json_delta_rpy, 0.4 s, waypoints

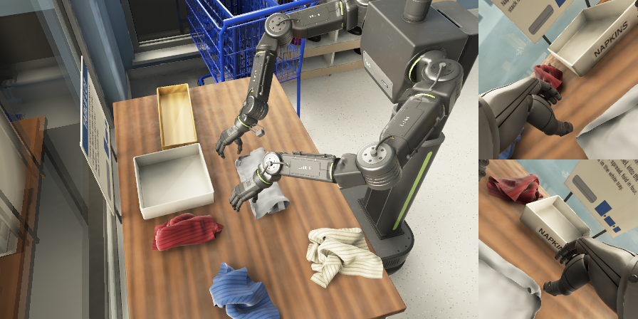R 613 -45 872, 1 1 -100, 100 5 1, 46, tips 13 10 105, 18 68 105, 3 68 105, -11 69 102, -23 71 92. L 618 179 874, 1 0 -100, -100 5 -1, 46, tips 12 -10 105, 18 -69 105, 3 -69 105, -10 -69 102, -23 -71 92. Base. Camera 789 919 1906, -14 -66 -74, -97 24 -3

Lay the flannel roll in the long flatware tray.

{"right": {"position": {"x": -2.9, "y": -3.1, "z": 0.2}, "rotation": {"roll": 0.0, "pitch": -0.9, "yaw": 2.0}, "grip": 0.62, "thumb": {"thumb_x": 0.0, "thumb_y": -2.0, "thumb_z": 0.0}, "index": {"index_x": 0.0, "index_y": 2.0, "index_z": 0.0}, "middle": {"middle_x": 0.0, "middle_y": 2.0, "middle_z": 0.0}, "ring": {"ring_x": 0.0, "ring_y": 2.0, "ring_z": 0.0}, "little": {"little_x": 0.0, "little_y": 2.0, "little_z": 0.0}}, "left": {"position": {"x": -3.5, "y": 2.3, "z": 0.4}, "rotation": {"roll": -0.5, "pitch": -0.9, "yaw": -2.0}, "grip": 0.62, "thumb": {"thumb_x": 0.0, "thumb_y": 2.0, "thumb_z": 0.0}, "index": {"index_x": 0.0, "index_y": -2.0, "index_z": 0.0}, "middle": {"middle_x": 0.0, "middle_y": -2.0, "middle_z": 0.0}, "ring": {"ring_x": 0.0, "ring_y": -2.0, "ring_z": 0.0}, "little": {"little_x": 0.0, "little_y": -2.0, "little_z": 0.0}}, "base": {"forward": 0.0, "left": -0.1, "turn_left": 0.0}}
